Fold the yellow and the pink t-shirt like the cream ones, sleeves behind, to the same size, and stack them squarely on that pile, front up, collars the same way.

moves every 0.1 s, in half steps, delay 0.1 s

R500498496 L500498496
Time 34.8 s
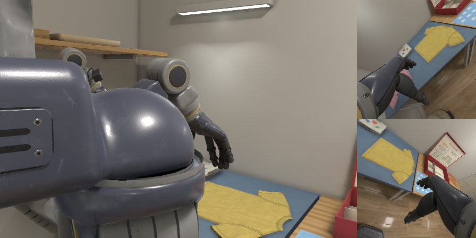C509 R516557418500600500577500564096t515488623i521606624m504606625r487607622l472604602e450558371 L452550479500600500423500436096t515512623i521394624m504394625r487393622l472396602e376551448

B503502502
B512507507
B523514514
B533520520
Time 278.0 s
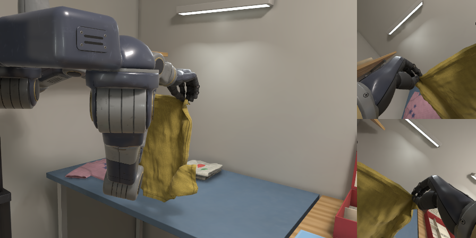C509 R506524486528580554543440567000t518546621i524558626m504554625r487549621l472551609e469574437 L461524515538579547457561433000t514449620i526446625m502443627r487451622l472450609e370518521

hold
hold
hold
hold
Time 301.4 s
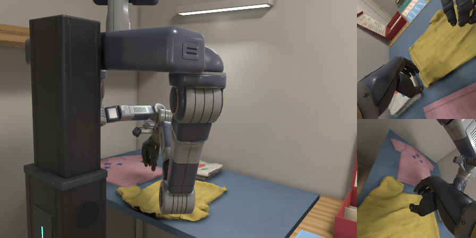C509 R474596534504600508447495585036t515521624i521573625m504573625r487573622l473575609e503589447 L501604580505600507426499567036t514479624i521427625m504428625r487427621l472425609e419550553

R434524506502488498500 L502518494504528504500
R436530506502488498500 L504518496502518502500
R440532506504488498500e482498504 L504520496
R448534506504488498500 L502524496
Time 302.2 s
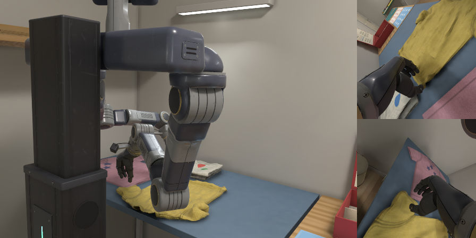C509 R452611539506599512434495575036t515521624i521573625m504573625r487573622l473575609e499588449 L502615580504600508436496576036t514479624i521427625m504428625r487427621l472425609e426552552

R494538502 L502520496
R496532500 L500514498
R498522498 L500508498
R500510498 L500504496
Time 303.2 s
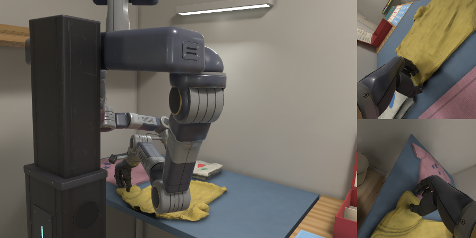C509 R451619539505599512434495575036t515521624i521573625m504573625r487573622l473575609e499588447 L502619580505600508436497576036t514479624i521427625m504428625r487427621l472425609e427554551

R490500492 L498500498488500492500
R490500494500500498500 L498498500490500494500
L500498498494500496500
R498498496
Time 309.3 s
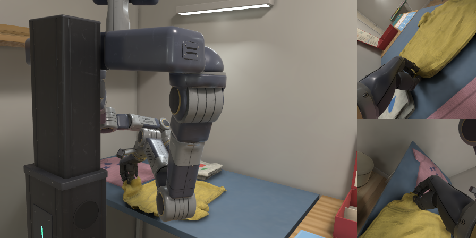C509 R458610531501599514429491570000t516547621i522559626m504556626r487551622l472553610e504591441 L504618578510599499436507576000t520452621i529442626m504447625r487449621l472447609e429555551

R528484478502492506500l500499500 L502498496t500476486l500502500
R532484478504490508500 L504496494504498502500i492521491
R532486476504490508500 L506492492506496504500i496524490
R534490476504490508500 L508488490506494506500
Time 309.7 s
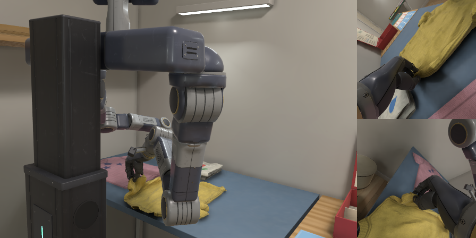C509 R465607527494599516425485564000t515547621i521559626m503556625r487550622l473552610e507593436 L505618577509600502435504576000t517451621i523439627m503447624r487450621l472449609e428555551

R534492476504488508500 L508488492508494506500t502476486
R536494474504488508500 L508488492510494506500i491520491m501509496r500501500
R536496474504490510500 L510490490510492508500
R536498474504490510500 L512490488510492508500
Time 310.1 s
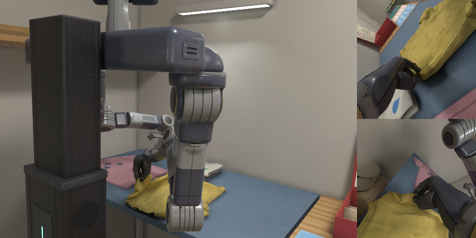C509 R472605522487597518421478557000t515547621i521559626m503556625r487550622l473552610e510594430 L506615576503600508431496572000t518451621i529444626m503447625r487451621l472449609e426553552

R536500474504488508500 L512492488512492510500
R536502474504488508500 L512494488512492510500
R534504476504490508500 L514494488512492508500e506484508
R532508476502490508500 L514496488514492510500
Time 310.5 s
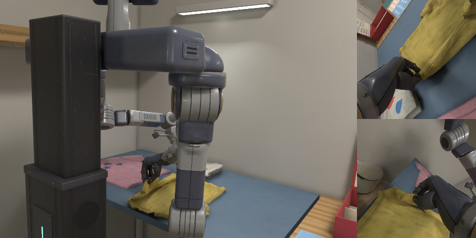C509 R480605516478595520418471549000t515547621i521559626m503555625r487550622l473552610e511594426 L509614574495598517427485567000t517451621i528443626m503447625r487451621l472449609e426551553

R532510478502490508500 L512498488514492510500
R530512480504490508500 L512500488512492508500
R528514480504492506500 L512500490510492508500
R524516482502492506500 L512502490510492508500
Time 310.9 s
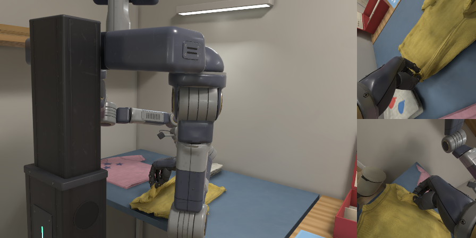C509 R487607512471593521416465542000t515547621i521559626m503555626r487550622l473552610e511594423 L511614573487596526425473560000t517451620i528443626m503447625r487451621l472449609e429548554

R522516484502492506500 L510504490510494506500
R518518484500494504500 L508506492510494506500
R516522488500496504500 L506508494508496506500
R512524490502496502500 L506508494506496504500
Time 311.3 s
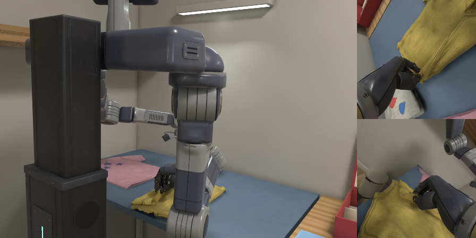C509 R491611509466592520416461537000t515547621i521559626m503555625r487550622l473552610e511594422 L513615571480593532424465554000t517451620i528443626m503447625r487451621l472449609e432547554

R508524492502498502500 L504510494504496502500
R506526494500498502500 L502512496502498502500
R504522496 L500510496
hold
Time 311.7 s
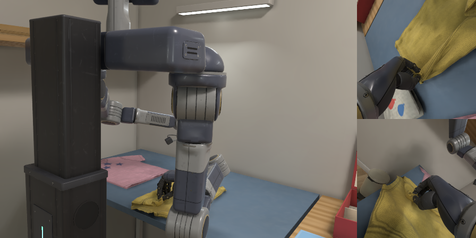C509 R493617508464591520416459535000t515547621i521559626m503555625r487550622l473552610e511594421 L514618571477591533423462552000t517451620i528443626m503447625r487451621l472449609e433548554

hold
hold
hold
R500498498496500490500t501506498i499489496m501496498r500501500l500501500 L502500498494500492500t502479489i492518492m502508496r500499500l500499500
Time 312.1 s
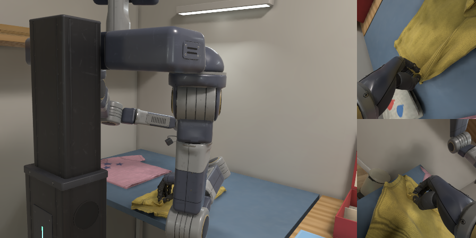C509 R493618508464591520416459535000t515547621i521559626m503555625r487550622l473552610e511594421 L514618571477591533423462552000t517451620i528443626m503447625r487451621l472449609e433548554

R500498500490500480500t500498501i499494498m501500499r500505500l500505500 L504500496488500482500t500492496i492511495m502503498r500496500l500496500e482514496
R498496500488500476500t500488503i500501499m501505500r500511500l499510500 L502500496484500480500t498512503i494500499m501494500r500492500l500489500
R500496498488500476500t500487503r500508500l500507500 L502498496484500480500t498515504i496501499m501496500r500492500l500492500
R500496498488500478500t500483502i500507499m500509500r500508500l501508500 L504498494484500480500t498524504i497496498m501489500r500491500l500490500
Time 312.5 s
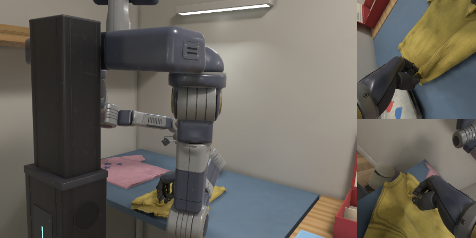C509 R494618507480597512410477538006t515538624i521559625m504559625r487559622l472560610e511594424 L515618570491597523419479555001t515458623i522441626m504442625r487444621l472441609e428552552

R500496500490500478500t500493501i500504500m500503500l500505500 L504498494484500480500t499516502i498497499m501494500l500496500
R500498498488500478500t500493500i500507500m500506500r500507500l500507500 L502498496484500480500t500511500i499492500m500492500r500491500l500492500
R500498498488500478500i500503501m500503500l500505500 L502498494484500480500t500502500i500496500m500497500r500494500l500495500
R500498498488500476500t500495500i500505500m500505500r500506500l500506500 L502496494484500480500t500502500i500494501m500495501r500493500l501493500
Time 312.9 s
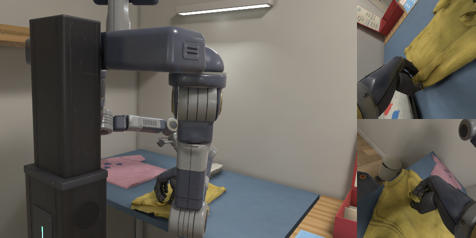C509 R494618507497600503408496539023t515528624i521566625m504566625r487566622l472567610e511594428 L517618569506599511417499556025t515474624i521435625m504434625r487435621l472433609e424558549

R500496500488500476500t500497500 L504496494484498480500t500502500m500497500r500495500
R498496500488500478500i500503500m500503500r500503500l500503500 L504496496484498480500
R500498498490500480500t500499500 L504496496486500482500l500499500
R508498492494500488500 L508498492492500488500
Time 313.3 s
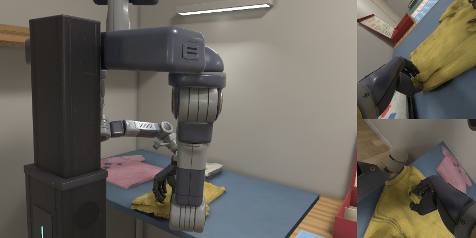C509 R495617507515599494409516539029t515525624i521569625m504569625r487570622l472571610e511593434 L518618568521598499418519555029t515476624i521431626m504431625r487430621l473429609e423564545

R516500486 L512498488e508498504
R520500484 L516498486500500500500
R518500484 L516498486
R518498486 L514500488
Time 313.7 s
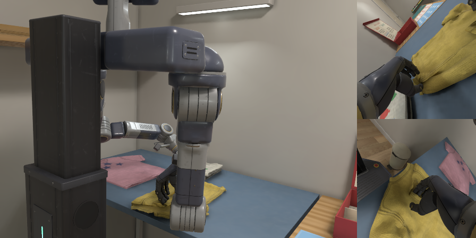C509 R499617504516599493409517539030t515525624i521569626m504570625r487570622l473571610e511593432 L521618565523597498419521554030t515476624i521431626m504431625r487430621l473429609e425564545

R518498488 L514498488
R518500486 L514498488
R518500484 L514498486
R518500484 L514498486
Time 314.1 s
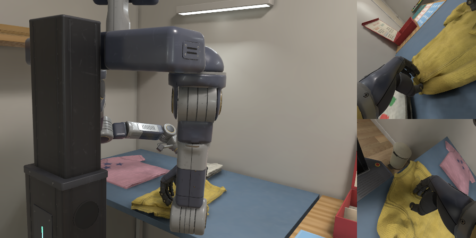C509 R503617502516599493409517539030t515525624i521569626m504570625r487570622l473571610e512594430 L524617563523597498419521554030t515476624i521431626m504431625r487430621l473429609e426564545

R518498486t500496500i500503500m500503500r500503500l500504500 L514498488t500503500i500496499m500497500r500497500l500497500
R516488488 L512492488
R514476488t500497500 L508486488i500497500l500497500
R516466484 L508478486
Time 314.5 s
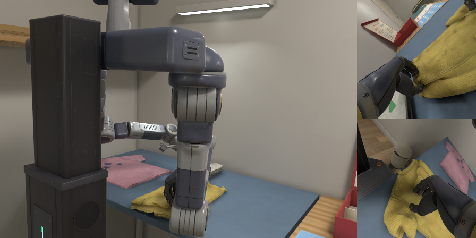C509 R507614499516599494409517539036t515521624i521572626m504572625r487573622l472575610e512594430 L527615561523597498419521554036t514479624i521427625m504428625r487427621l473426609e428564545

R522460480 L510472484
R528460478502502504500 L512470484500500502500
R530464476504504508500 L512470484
R530472478504506510500e512500498 L510474486500496504500e504482512
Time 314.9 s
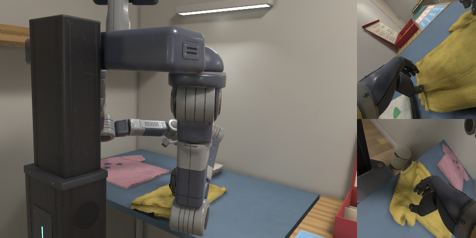C509 R512606495513599495410514541036t515521624i521572626m504573625r487573622l472575610e512594431 L530610558522597498419520554036t514479624i521428626m504428625r487427621l473425609e428562547

R524478482504504508500e526500494 L508478490500494506500
R522480484504504506500e536500488 L508480492500494506500
R522482482502504506500e540498486 L508480492502496506500
R526482480502504508500e540498482 L508476492502496506500
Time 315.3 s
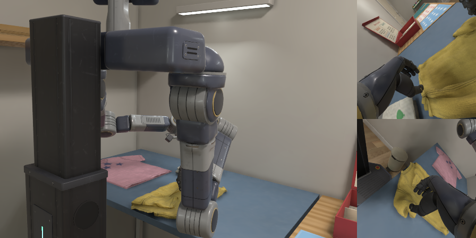C509 R517601492507600498410507544036t515521624i521572626m504573625r487573622l472575610e519594428 L531606556518598499415516551036t514479624i521428626m504428625r487427621l473425609e429558549

R530482478504504508500e538496480 L508476490500494506500
R530486478504504506500e532496480 L508478492500494506500
R526488480502504506500e528496482 L506480492500494506500
R518492486502504506500e520498488 L502486494500496506500
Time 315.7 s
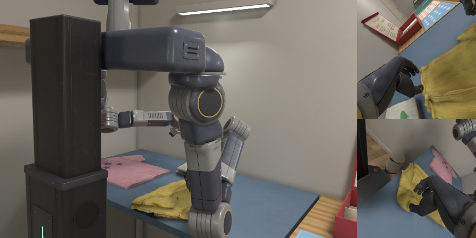C509 R524598487501600500411501547036t515521624i521572626m504573625r487573622l472575610e526593423 L533600555512599500412511547036t514479624i521428626m504428625r487427621l473425609e430554551

Re510498496
R500498498500500500500 L500498498
hold
hold
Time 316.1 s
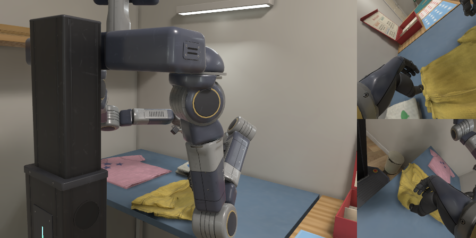C509 R524598487500600500412500547036t515521624i521572626m504573625r487573622l472575610e527593422 L533600555511599500412510547036t514479624i521428626m504428625r487427621l473425609e431553552

R500500498
hold
R500500500
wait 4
Re520496490
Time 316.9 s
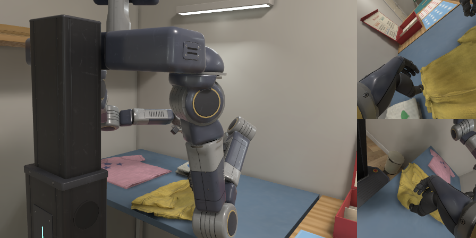C509 R525598487500600500412500547036t515521624i521572626m504573625r487573622l472575610e527593422 L533600555511599500412510547036t514479624i521428626m504428625r487427621l473425609e431553552

Re534492482
Re536490480
Re538488480
Re542486480
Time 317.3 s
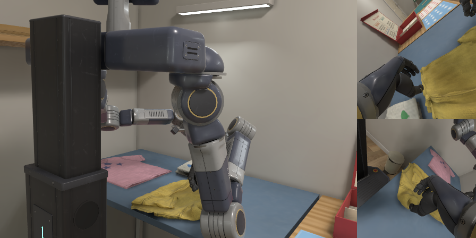C509 R525598487500600500412500547036t515521624i521572626m504573625r487573622l472575610e535591418 L533600555511599500412510547036t514479624i521428626m504428625r487427621l473425609e431553552

Re546482478
Re552478476
Re556472476
Re560466476
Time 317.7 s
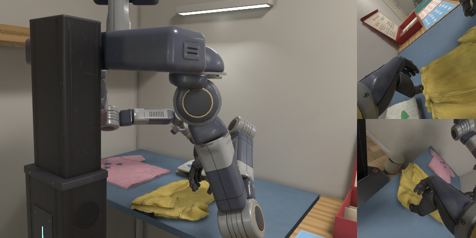C509 R525598487500600500412500547036t515521624i521572626m504573625r487573622l472575610e546586413 L533600555511599500412510547036t514479624i521428626m504428625r487427621l473425609e431553552

Re562460476
Re562456478
Re562450482
Re560444484
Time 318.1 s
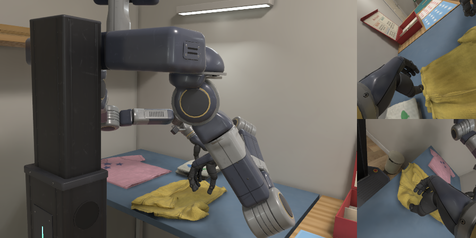C509 R525598487500600500412500547036t515521624i521572626m504573625r487573622l472575610e560576408 L533600555511599500412510547036t514479624i521428626m504428625r487427621l473425609e431553552

Re558440488
R498502500500502500500e550444494 Lt501499500i500501500r500503500l500503500
R494508504500506498500e526470502 L502500496t501493499i500504499m500501500
R488514508498508496500 L506502494t500499500i500501500m500500501
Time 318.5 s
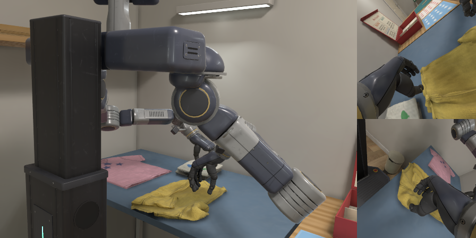C509 R525598487501600500412501548036t515521624i521572626m504573625r487573622l472575610e570565407 L533600555511599500412510547035t515478624i521428626m504428625r487428621l473427609e431553552

R486520510496512494500 L510506492502502500500t501492499i500504499m500502500
R486528512494516492500 L514508490502502502500t500502500i500499500m499500500
R488532510494518492500 L516508488t500494499i500503499m500502499
R490532508494518492500 L518508488500502502500t500502501i500499501m500501500
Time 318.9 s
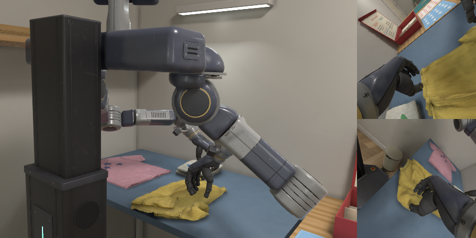C509 R522605490506600495419508558036t515521624i521572626m504573625r487573622l472575610e569567410 L537602553510599500412509548029t515474624i521431625m504429625r487430621l473428609e435553552

R494534504496518492500 L518510488t500495500i500502500m500502500
R496536502496516492500 L518510488502502502500t500504501i500499501
R500538498 L518508486502502502500
R504538494 L520508488502502502500
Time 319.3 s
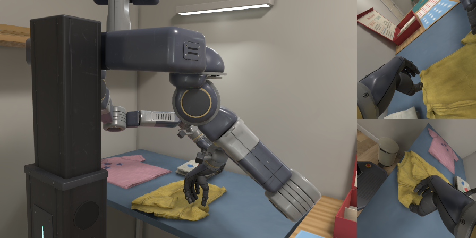C509 R521612491510599491426514566036t515521624i521572626m504573625r487573622l472575610e567570410 L541604551509600501413507549027t515473624i521431625m504431625r487430621l473428609e440553551

R506532492 L520510488500502502500
R506522492500500500500 L518510488500502502500
R508510490 L518508488
R510502488 L518508488502502500500
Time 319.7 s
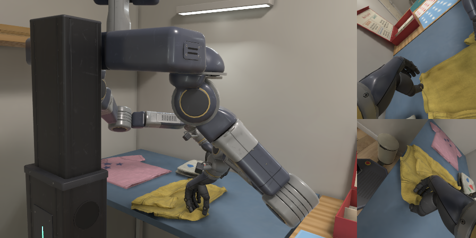C509 R523618489510599490426514566036t515521624i521572626m504573625r487573622l472575610e565571407 L546607548507600501414506550030t515476624i521430626m504431625r487430621l473428609e445553550

R518500482 L518510488502504502500e526492496
R524502476 L518510486
R528502472 L516508488500502502500
R530502468 L512506490
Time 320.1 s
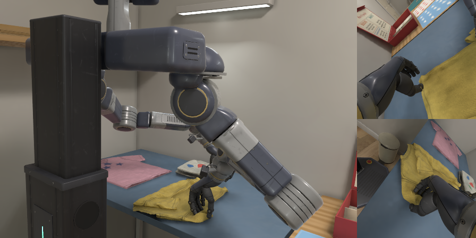C509 R528619485510599491426514566036t515521624i521572626m504573625r487573622l472575610e565569400 L550609546506600501415504552030t515476624i521430626m504431625r487430621l473428609e451552549

R530500468 L510504492
R530500468 L506502494
R530500464 L502500498502502500500
R528500462
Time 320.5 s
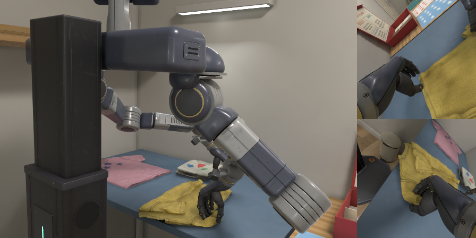C509 R536619477510599491426514566036t515521624i521572626m504573625r487573622l472575610e564565391 L552610545505600502415503553030t515476624i521430626m504431625r487430621l473428609e453552548

R526500464 L498498498500500500500
R526498466
R526498468m500499500
R522496472
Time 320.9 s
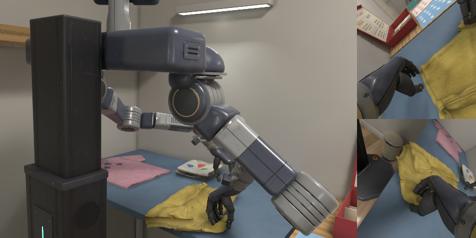C509 R541619470510599491426514566036t515521624i521572626m504573625r487573622l472575610e562561383 L552610544505600502415503553030t515476624i521430626m504431625r487430621l473428609e453552548

R520488476
R518476480
R514466484
R510464486
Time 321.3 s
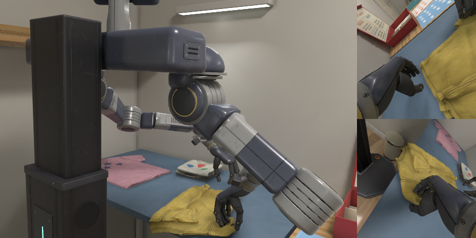C509 R546615465510599491426514566036t515521624i521572626m504572625r487573622l472575610e562557378 L552610544505600502415503553030t515476624i521430626m504431625r487430621l473428609e453552548

R506472490m500501500
R504480494
hold
hold
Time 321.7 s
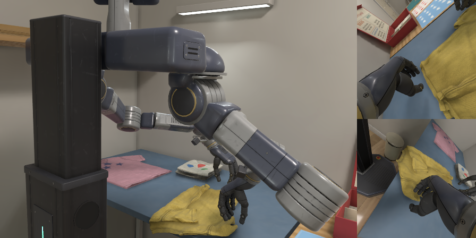C509 R548610463510599491426514566036t515521624i521572626m504573625r487573622l472575610e562555377 L552610544505600502415503553030t515476624i521430626m504431625r487430621l473428609e453552548

hold
hold
R496498500 L496498500
R496498502
L496500500
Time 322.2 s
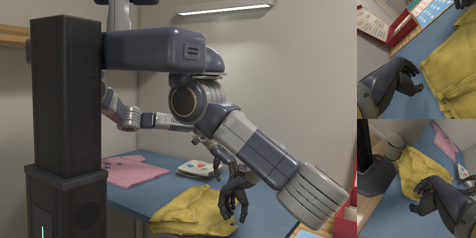C509 R547610464510599491426514566036t515521624i521572626m504573625r487573622l472575610e562555377 L552610545505600502415503553030t515476624i521430626m504431625r487430621l473428609e453552548

hold
hold
R500500502502496500500t500502500i500498500m500498500r500498500l500499500 L504498494t500499500i500501500r500501500l500501500
R502498504502490502500t500505500i500494500m500495500r500494500l500496500 L510498486500498500500
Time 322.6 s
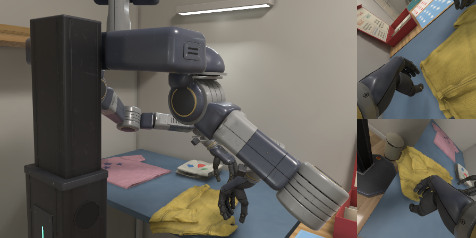C509 R548610464510599491425514565036t515521624i521572626m504572625r487573622l472575610e562556377 L552610544505600502415503553030t515476624i521431626m504431625r487430621l473428609e453552548

R504498508504484504500m500495500e516494514 L518498476
R508500510506480504500t500502500i500499500m500498500l500495500 L524498470500498500500
R508500510506478504500t500507499i500496499m500498499 L524500470500496500500
R506500510506476504500t500502500i500499500m500498500 L524500470500496500500
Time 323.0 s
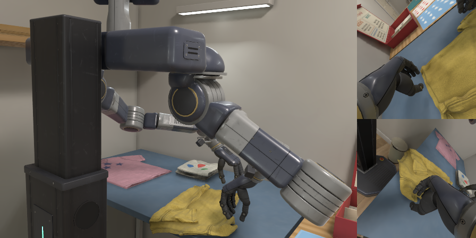C509 R549610466508600496416509554027t515526624i521567625m504568625r487567622l472570610e566555381 L557610538505600502414503551028t515475624i521431626m504431625r487431621l473429609e458552546

R506500512506474504500t500504499i500496499m500498500 L522502472500496500500
R504502510506474504500t500498500i500501500 L520502476e524490494
R504502508506476504500 L516502478502498500500e522490494
R504502508506476506500t500498501 L514500480500496500500
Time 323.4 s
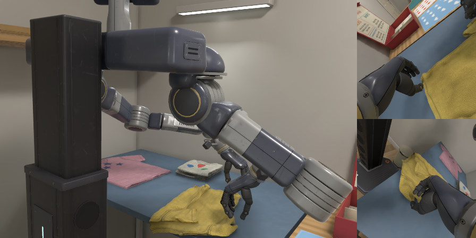C509 R551610469505600502407504537023t515528624i521566625m504566625r487567622l472569610e569555386 L562611533504600502413502549028t515475624i521431626m504431625r487431621l473429609e462551545

R500502506506474506500 L510502484500496500500
R500504504506474504500 L508504490
R500504504506476504500 L506508492500498500500
R498506504506478504500 L502514494
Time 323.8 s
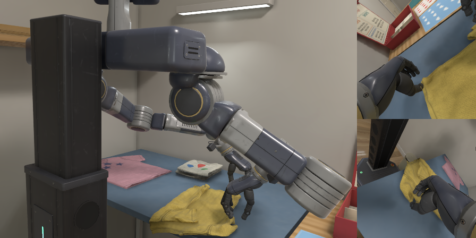C509 R551611470499600507402498518024t515527625i521566625m504566625r487567622l472569610e571556390 L565613530503600502412502547028t515475624i521431626m504431625r487431621l473429609e465551543

R496520502504484502500 L500522496
R494532502 L500526496500500500500
R496532500500498500500e500508508 L500524496
R498526500 L498516500
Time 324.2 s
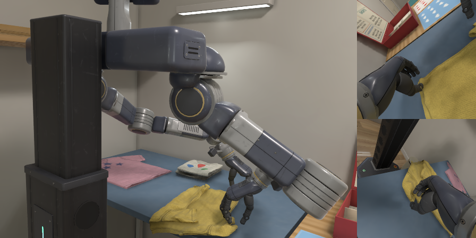C509 R551617471497600509401496510024t515527625i521566625m504566625r487567622l472569610e571558393 L566618530503600502412502547028t515475624i521431626m504431625r487431621l473429609e466554541

R498516500 L498508500
hold
hold
hold
hold
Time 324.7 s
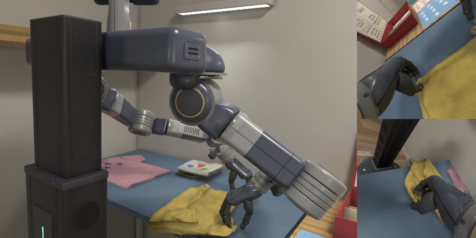C509 R551619471497600509401497510024t515527625i521566625m504566625r487567622l472569610e570559393 L566619530503600502412502547028t515475624i521431626m504431625r487431621l473429609e466554540

R498500500 L496502500
L496504500
R496502500 L498504500
L498504498
L498504498
